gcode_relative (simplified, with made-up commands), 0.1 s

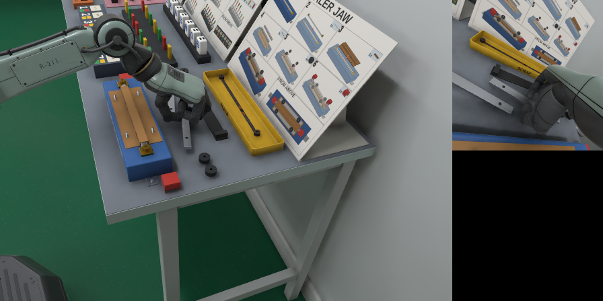R 680 -73 811, 5 -2 -100, 90 -44 5, 4, tips 22 39 128, 24 69 130, 8 54 76, -13 51 68. Base. Camera 375 -690 1361, 42 60 -68, 86 -51 7

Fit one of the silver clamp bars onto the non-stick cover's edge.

G91 G1 X-0.1 Y0.0 Z3.1 A0.0 B0.0 C0.0 S0.0
